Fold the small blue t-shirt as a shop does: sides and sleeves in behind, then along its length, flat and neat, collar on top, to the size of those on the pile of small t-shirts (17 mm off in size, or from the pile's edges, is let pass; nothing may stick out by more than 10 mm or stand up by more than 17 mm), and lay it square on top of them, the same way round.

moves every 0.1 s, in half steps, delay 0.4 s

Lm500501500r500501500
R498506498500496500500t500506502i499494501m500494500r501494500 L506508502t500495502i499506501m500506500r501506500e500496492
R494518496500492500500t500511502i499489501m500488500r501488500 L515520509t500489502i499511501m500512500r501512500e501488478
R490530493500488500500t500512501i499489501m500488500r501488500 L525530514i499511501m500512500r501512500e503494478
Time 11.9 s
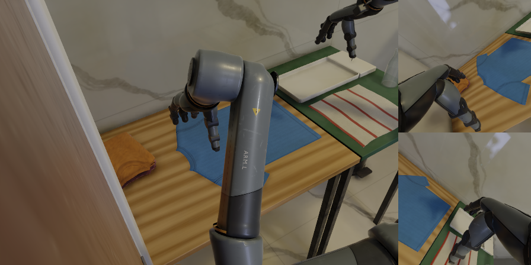C542 R588617459500600500454500589096t517487622i529606624m506607625r482607621e682600426 L486614375500600500546500411096t517513622i529394623m506393625r482393621e501629289

R489536491500484500500t500511500i499488500m500488500r501489500 L531536516t500489500i499512500m500512500r501512500
R489542489500480500500t500510500i499488500m500488500r501488500 L535542518t500490500i499512500m500512500r501512500
R487544489500478500500t500511500i499489500m500488500r501488500 L537546520t500490500i499511500m500512500r501512500
R487546489500478502500t500513500i499489500m500488500r501488500 L539546520t500489500i499511500m500512500r501512500
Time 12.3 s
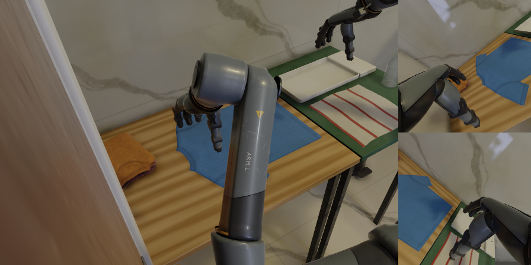C542 R587620458500600500451500587086t517495624i528597625m506599625r483598621e682601426 L488617376499600500546500411086t517505624i528403625m506402625r483402621e501628287

R485546487500480502500t500511500i500495500m500495500r500495500 L539546520t500490500i500505500m500505500r500505500
R487544487500480500500t500503500i500495500m500495500r500495500 L537546520t500491500i500505500m500505500r500505500
R487542489500480500500t500502500m500497500 L535544518t500498500m500502500
R489538491500484500500t500501500i500497500m500498500 L531538516t501488498i499510499m500506499
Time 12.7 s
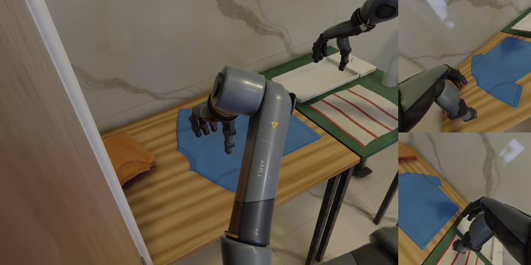C542 R584629456500600500438500578058t517508624i527583625m506584625r484584621e683606426 L496627380499600500546500411060t517493624i527417625m506416625r484417621e502630285

R490530493500486500500t501513498i499492499m500496499 L525532514500500498500t500499500i500501500m500501500
R492520494500490502500t500502500i500498500m500499500 L517520509t500490498i500505499m500503499
Ri500501500 L508508504t499504500i500496500m500499500
hold
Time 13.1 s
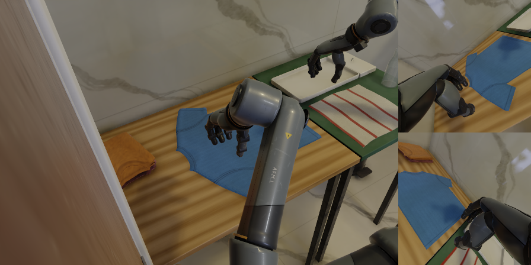C542 R581639453500600500427500568045t517515624i526577625m506578625r485577621e684611425 L504637385499600499546500411045t517484624i526423625m506422625r485423621e503633285

R502500500
Ri500501500
Rt500499500 Le504516506
Le513544523
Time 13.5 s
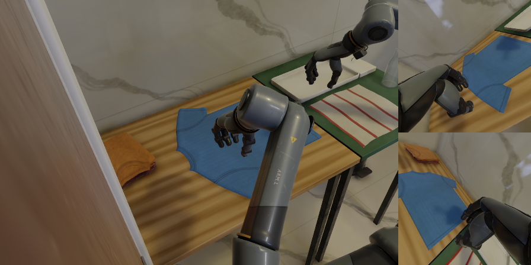C542 R580643452500600500423500564040t517519624i526575625m506576625r485577621e684614425 L507640387500600499546500411037t517479623i526426624m506425624r485423621e503634286

L500498500e518558535
Le522560539
Le526556542
Le529554546
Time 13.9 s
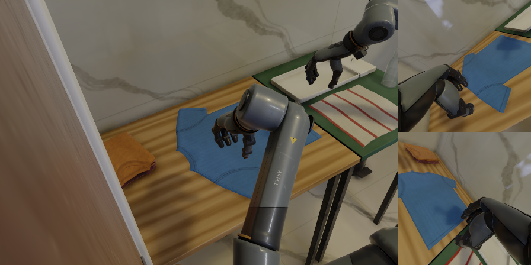C542 R580643452500600500423500564042t517518624i526576625m506576625r485577621e685614425 L507640386500600500546500411042t517483623i526424624m506424624r485423621e504636286

Le526542538
hold
hold
R498516496500504500500t500502500i500499500m500499500r500499500 L504516500t500499500i500501500r500501500
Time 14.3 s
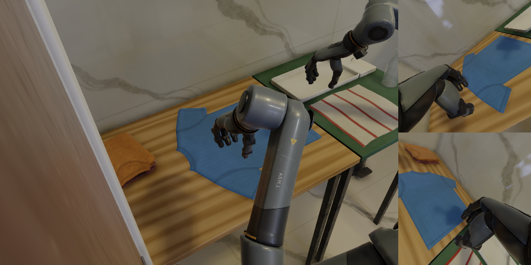C542 R580643452500600500423500564042t517517624i526576625m506576625r485577621e685614425 L507640386500600500546500411042t517483623i526424624m506424624r485423621e509649295

R496532494500508500500t500505500i500495500m500495500r500495500 L506534502502500500500t500495500i500504500m500504500r500505500
R496546492500512500500t500505500 L508548504
R499554490500514500500t500504500i500498500m500499500r500495500 L510556507i500504500m500504500r500504500
R499558490500516500500t501514497i499493499m500497499 L512562507t500497500i500501500m500500501
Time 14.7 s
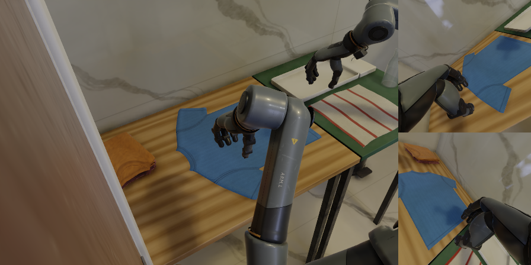C542 R580643452499600500423500564042t517517624i526576625m506576625r485577621e685614425 L507641387500600500546500411042t517483623i526424624m506424624r485423621e512654300

R497562488500518500500t500503500i500498500m500499500 L514566505t501488498i499507499m500503500
R495566488500518500500t500508498i500494499m500496499 L514570505t501500500i500501500m500501500
R495570486500518500500t499494501i500502500m500500501e486532497 L512572507t501491498i500506499m500504499
R497566488500518500500e490536495 L512570507t499505501i500498501m500500501
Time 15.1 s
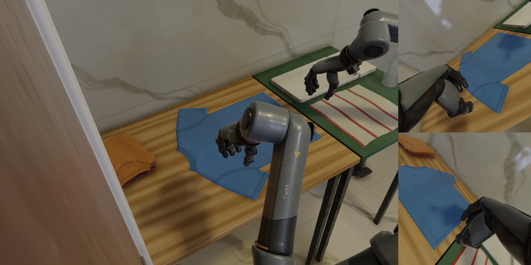C542 R579654450500600500430500571033t517522624i526572625m506572625r485572621e685616425 L509652388500600500546500411034t517478623i526428624m506428624r485428621e515658295

R497564488500518500500 L512568507t499504501m500499500
R497560490502516500500 L512564507
R497556490500514500500 L510558505
R497548490500512500500 L510550505
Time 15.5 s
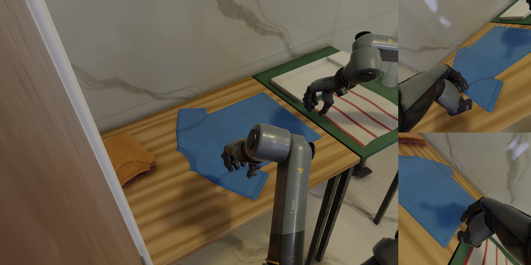C542 R578669447500600500441500580025t517527623i525568624m506570625r485571621e683622424 L512668389500600500546500411023t518471622i525432624m506430624r485429621e520662289

R498538492500510498500 L508540504
R500520496500506500500 L504522502
hold
hold
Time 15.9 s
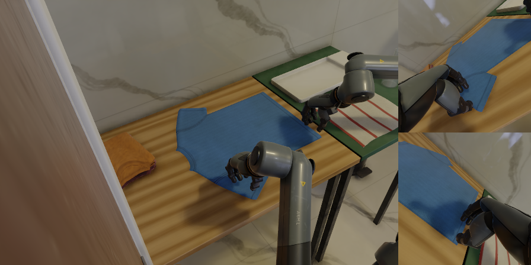C542 R577682445500600500451500587030t516523623i526570624m506571625r485571621e680628423 L514682390500600500546500411031t516477623i526430625m506429624r485429621e525665285

hold
hold
R500504500 L500504498
R500506500 L500508498
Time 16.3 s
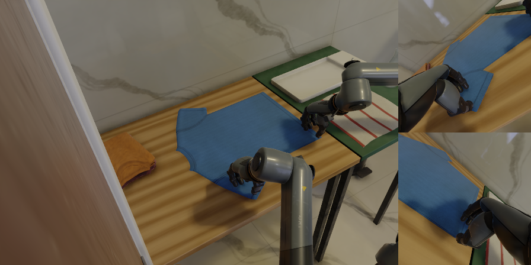C542 R577686444500600500454500589030t516523623i526570624m506571625r485571621e679631423 L515686391500600500546500411031t516477623i526430625m506429624r485429621e526666283

R500508500 L502510500
R500510500 L502512500
R500512500 L500512498
R500510500 L500512498
R500508498 L500510500
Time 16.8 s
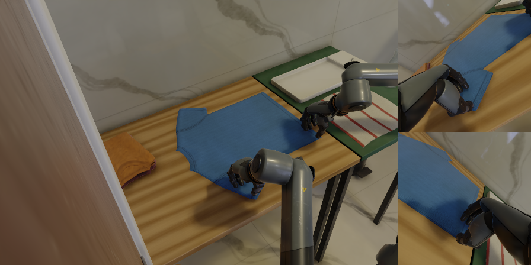C542 R577686444500600500454500589030t516523623i526570624m506571625r485571621e679631423 L515687390500600500546500411031t516477623i526430625m506429624r485429621e527666283

R500506498 L500508500
R500504500
hold
Li500499500m500500501
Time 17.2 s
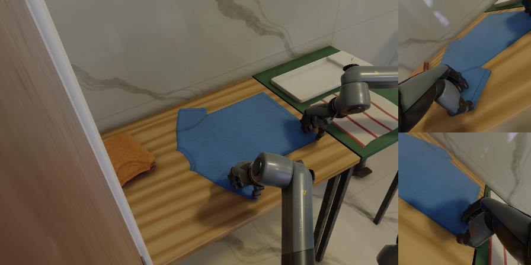C542 R577689445500600500454500589030t516523623i526570624m506571625r485571621e679632423 L515690390500600500546500411031t516477623i526430625m506429624r485429621e528667282

Rm500500499 Lm500501501
L500504500
R498504500 L500506500
R498506500 L500508498
R500504500 Li500499500
Ri500501501m500500501
L500508500i500499500
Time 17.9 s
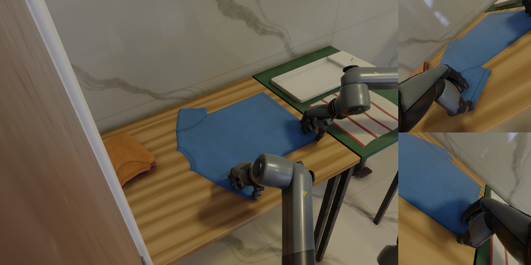C542 R578690444500600500454500589030t516523624i526570624m506571624r485571621e679632422 L515690390499600500546501411031t516477623i526430625m506429625r485429621e528667282

Rm500500501 Lt501501501
Rt500503500i500498500m500498500r500497500 Lt501498500i500502500m500503500r500503500
R498504502504500500500t500505500i499494500m500495500r500495500 L500506502t500495500i500504500m500505500r500505500
R498504504506500502500m500495500r500495500 L498504504500500500500t500495500i500505500m500505500r500505500
R498504506504500502500t500504500i499494500m500495500r500494500 L498504506t500495500i500505500m500505500r500505500
R498504508t500504500i499494500m500495500r500494500 L498504506t500496500i500505500m500505500r500505500
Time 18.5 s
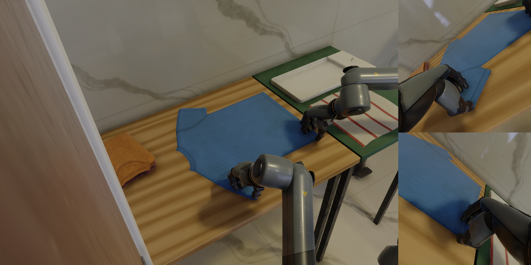C542 R577690444499600500454500589030t516523624i526570625m506571625r485571621e678632422 L515690390499600501546501411031t516477623i526430625m506430625r485429621e528667282

R498504508t500504500i499494500m500495500r500494500 L496504508t500495500i500505500m500505500r500505500
R496504508t500505500i499493500m500495500r501494500 L496504508i500505500m500505500r500505500
R496504508t500505500i499493500m500495500r501494500 L496504506t500495500i500505500m500505500r500505500
R498504506t500505500i499493499m500495500r501494500 L498504504t500495500i500505500m500505500r500505500
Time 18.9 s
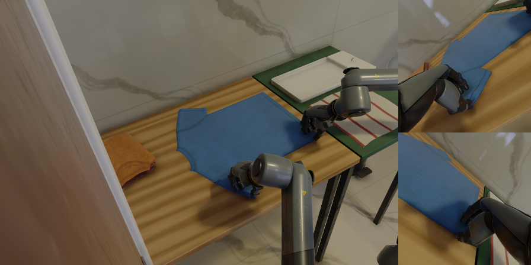C542 R577690445498600503454496589021t516527624i525564625m506566625r486565621e679632422 L515690391499600501546501411022t516473624i525434625m506435625r486434621e528667282

Rt500505500i499493499m500495500r501494500 L498504504t500495500i500505500m500505500r500506500
R500504502t500505500i499493499m500495500r501494500 Lt500495500i500505500m500505500r500506500
Rt500506500m500495500r501494499 Lt500494500i499505500m500505500r501506500
Rt501507500m500495500 Lt500494500i499506500m500505500r501506500
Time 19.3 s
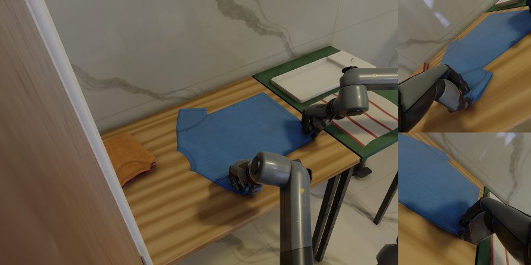C542 R576690447498600503454496589009t516532624i524557625m506559625r486558621e678632423 L514690392499600501546501411011t516468624i525440625m506441625r486440621e527667284

Rt501509499m500494500 Lt500494500i499506499m500506500r500505500
Rt501506498m500498499r500499500 Lt500492499
Rt502519494i499489496m500495497 Lt501490497i499506498m500504498
Rt504530487i499482492m500492495 Lt503477491i499513495m500507496
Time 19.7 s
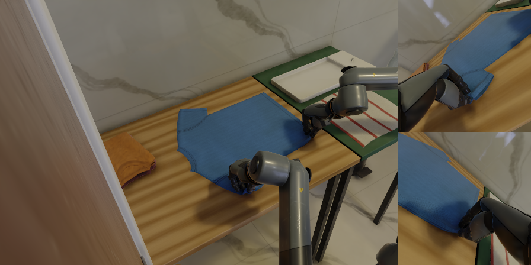C542 R576690447498600503454496589001t516535625i524552625m506554625r487550621e678632423 L513690393499600501546501411000t516463624i524446625m506447625r487447621e527667284

Rt506538482i498478489m500489494 Lt505466484i498520491m500511494
Rt506537482 Lt506463482i498522490m500512494
hold
hold
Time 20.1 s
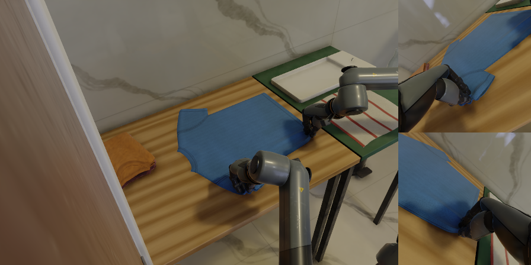C542 R576690447498600503454496589000t516537625i524551625m506552625r487548621e677632423 L513690393499600501546501411000t516462625i524448625m506449626r487452621e527667284

Lt507471484
hold
Lt507471485
hold
